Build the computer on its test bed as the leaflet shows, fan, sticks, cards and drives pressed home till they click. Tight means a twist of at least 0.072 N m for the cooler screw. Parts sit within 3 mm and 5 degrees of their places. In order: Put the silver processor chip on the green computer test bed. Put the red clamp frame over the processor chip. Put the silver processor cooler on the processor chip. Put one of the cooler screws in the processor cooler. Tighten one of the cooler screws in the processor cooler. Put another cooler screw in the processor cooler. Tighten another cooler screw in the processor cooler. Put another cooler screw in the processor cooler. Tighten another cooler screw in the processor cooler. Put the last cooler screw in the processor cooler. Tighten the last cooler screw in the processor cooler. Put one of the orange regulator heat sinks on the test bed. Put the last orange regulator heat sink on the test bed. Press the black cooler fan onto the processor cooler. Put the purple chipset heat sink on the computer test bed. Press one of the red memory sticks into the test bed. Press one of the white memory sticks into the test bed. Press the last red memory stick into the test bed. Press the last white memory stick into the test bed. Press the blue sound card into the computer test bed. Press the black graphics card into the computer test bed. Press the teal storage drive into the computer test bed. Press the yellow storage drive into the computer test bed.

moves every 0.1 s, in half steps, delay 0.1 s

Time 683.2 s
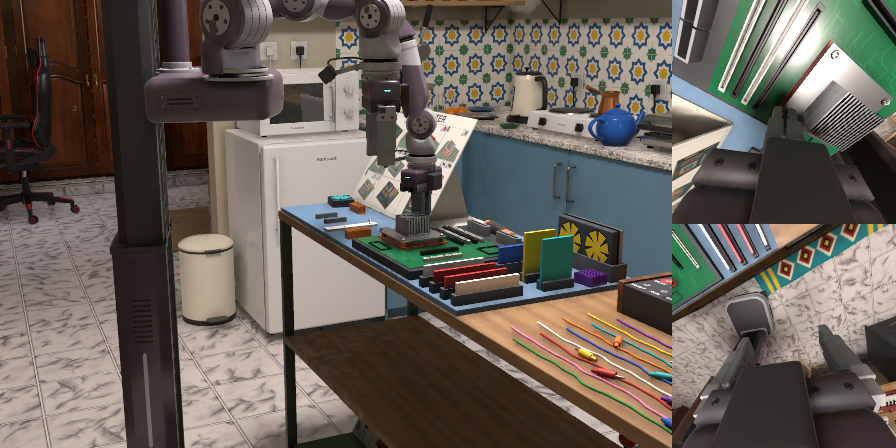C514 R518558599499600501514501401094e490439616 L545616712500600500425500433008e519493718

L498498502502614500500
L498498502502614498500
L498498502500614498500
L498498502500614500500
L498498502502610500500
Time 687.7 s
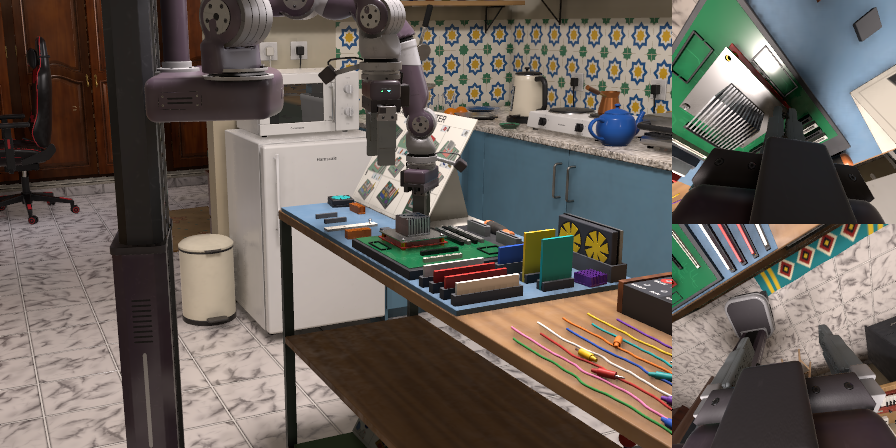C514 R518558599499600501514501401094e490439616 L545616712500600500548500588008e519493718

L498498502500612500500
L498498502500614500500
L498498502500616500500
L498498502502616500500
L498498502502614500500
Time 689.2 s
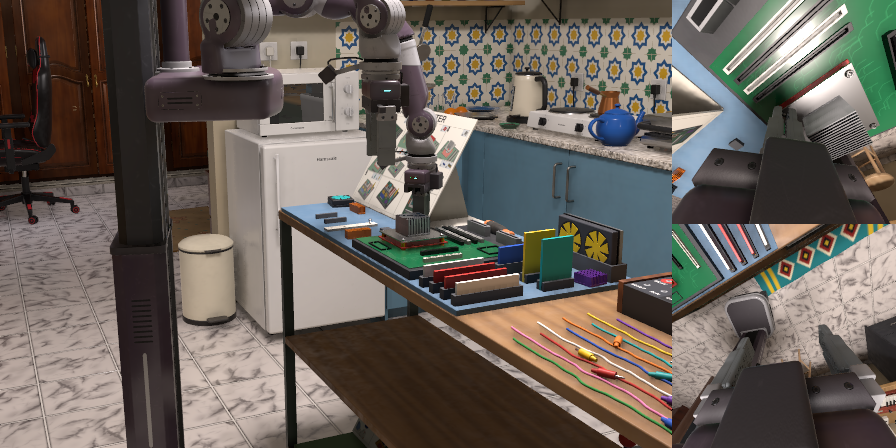C514 R518558599499600501514501401094e490439616 L545616712500600500449500414008e518493718

L498498502500616500500
L498498502500616500500
L498498502502614500500
L498498502502616498500
L498498502500616498500
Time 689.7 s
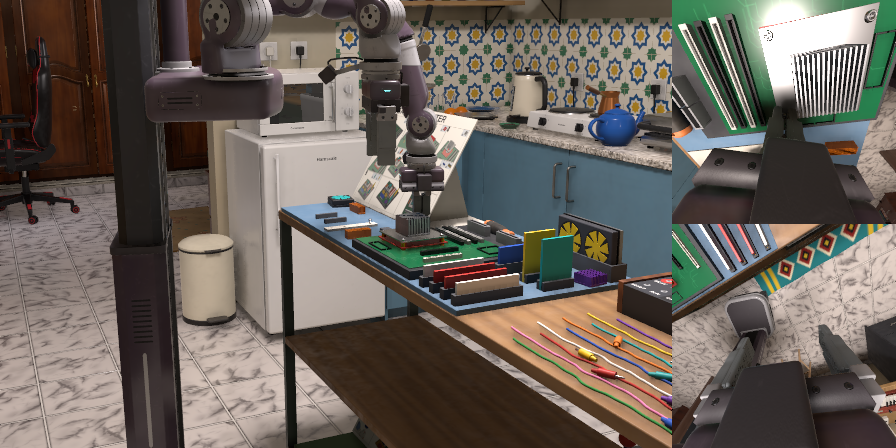C514 R518558599499600501514501401094e490439616 L545616712500600500400500505008e518494718

L498498500500614500500
L498498500502610500500
L498498500500588500500
L498498502500562500510
L498498502500532500505
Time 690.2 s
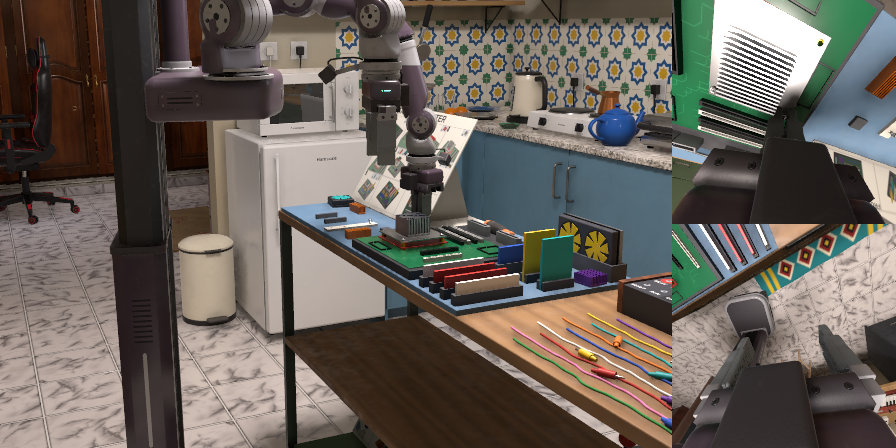C514 R518558599499600501514501401094e490439616 L545616712500600500445500584008e518494718

hold
hold
hold
hold
L498498500500452498500
L498498502500404498500
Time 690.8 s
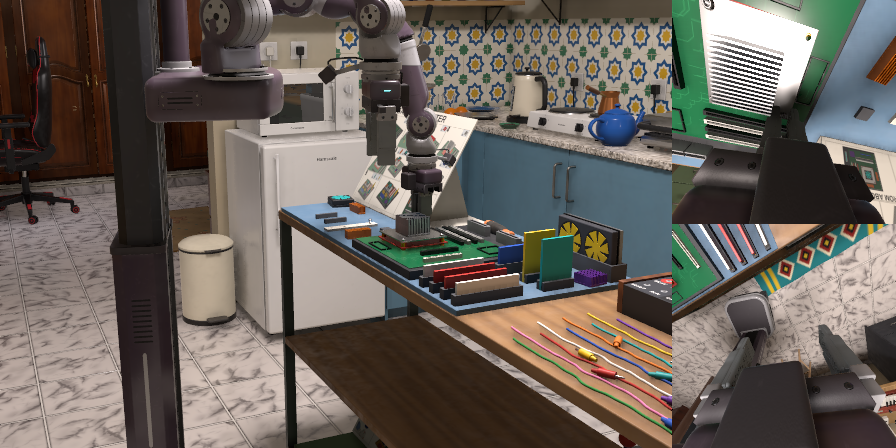C514 R518558599499600501514501401094e490439616 L545616712500600500453500588013e518494718

L496498503500386500500
L498498502498386500500
L498498502498386500500
L498498502500384500500
L498498500500384500500
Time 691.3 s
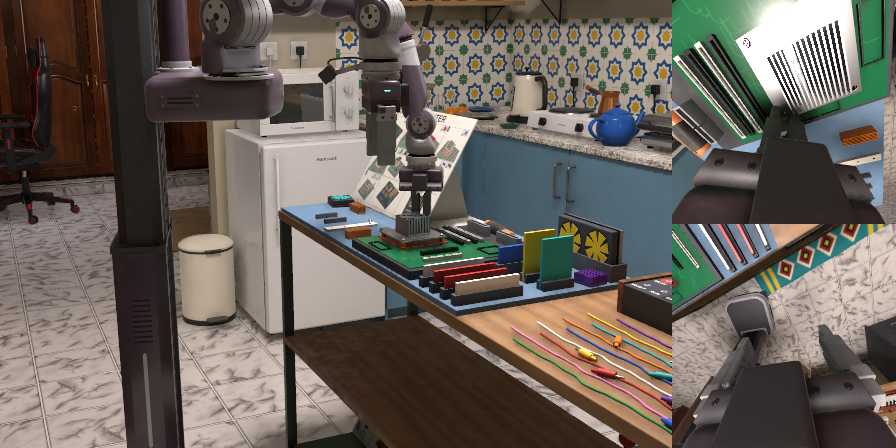C514 R518558599499600501514501401094e490439616 L545616713500600500400500509013e518494718

L498498500500384500500
L498498502500386500500
L498498502498386500500
L498498500498384498500
L498498500500386500500
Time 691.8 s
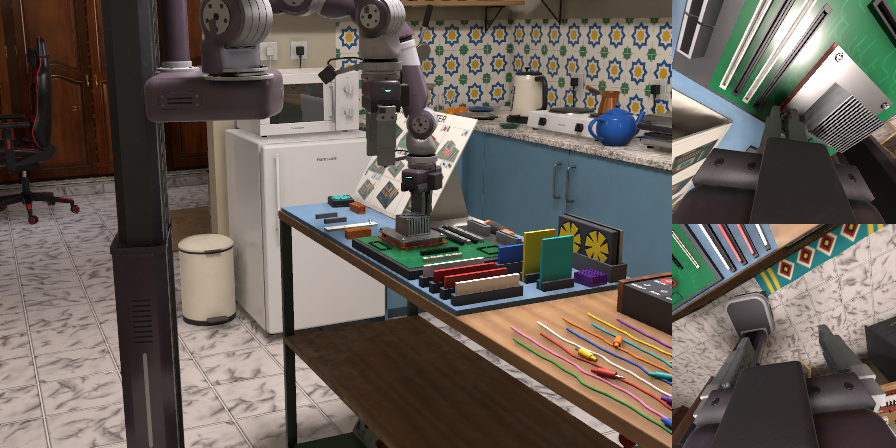C514 R518558599499600501514501401094e490439616 L545616713500600500445500416013e518494718

L496498501500386500500
L498498502500386500500
L498498502498386500500
L498500502498384498500
L496500501500384498500
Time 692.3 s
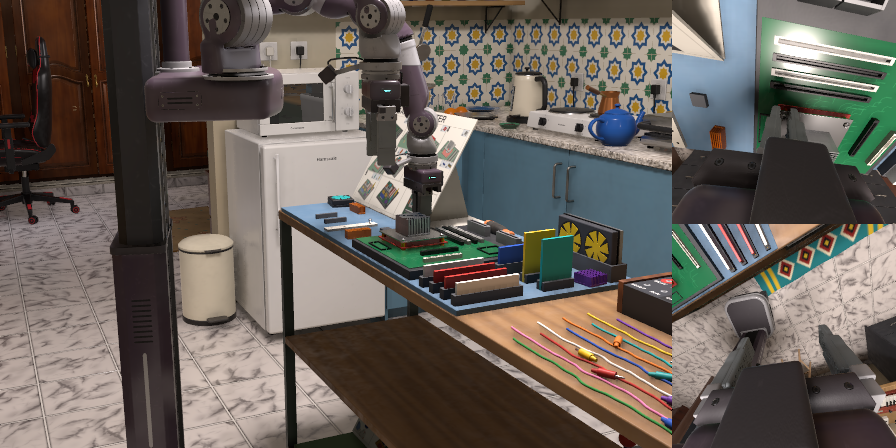C514 R518558599499600501514501401094e490439616 L545616712499600500547501412013e518494718

L496498501500384500500
L498498500500386500500
L498498502498386500500
L496498503498384500500
L498498502500384500500
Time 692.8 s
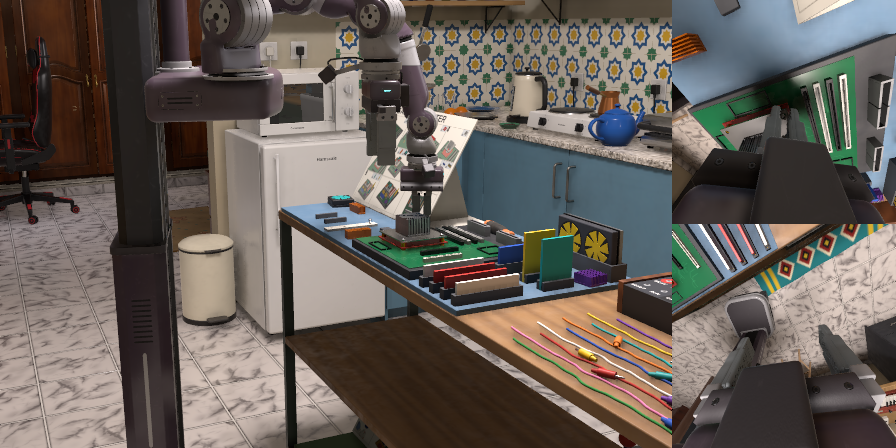C514 R518558599499600501514501401094e490439616 L545616712499600500600501499013e518494718

L498500500500386500500
L498498500500390498500
L496498501500410498500
L498498498500438500487
L498498498500468500500
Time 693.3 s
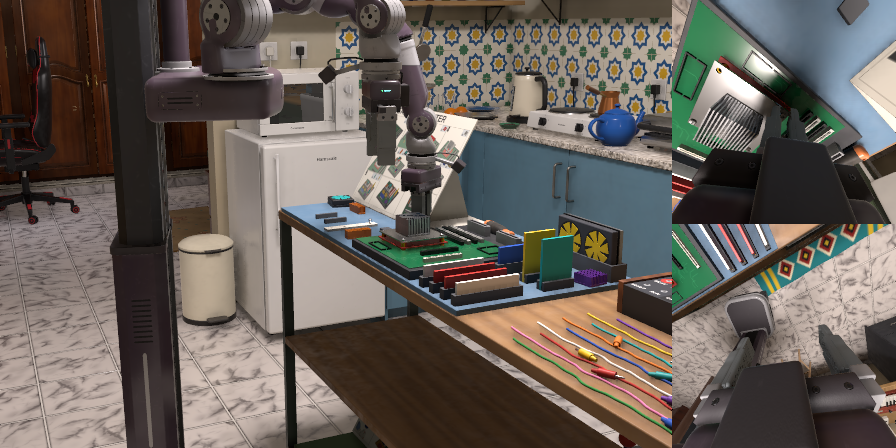C514 R518558599499600501514501401094e490439616 L545616712500600500555500583013e517494718

hold
hold
L498498500500508500500
L498498500500548500500
L498498500500592500500
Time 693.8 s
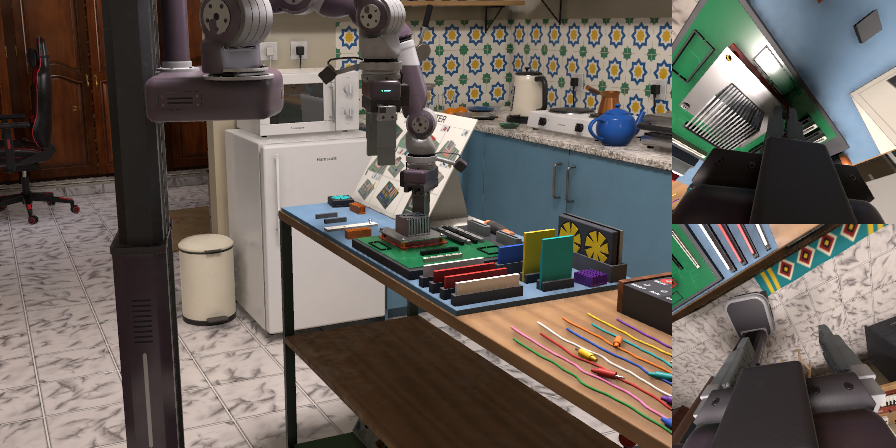C514 R518558599499600501514501401094e490439616 L545616712500600500544500590008e517494718

L498498500500612500500
L498498500500614500500
L498498500500616500500
L498498500500614500500
L498498500500616500500
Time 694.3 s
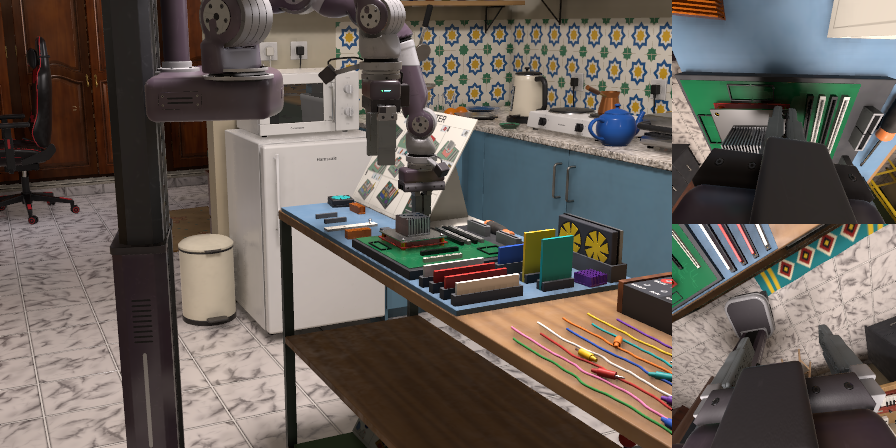C514 R518558599499600501514501401094e490439616 L545616712500600500599500514008e517494718

Re500500500 L498498500500616500500e508498498
L498498500500616500500
L498498500502616500500
L498498500502616500500
L498498500500616500500
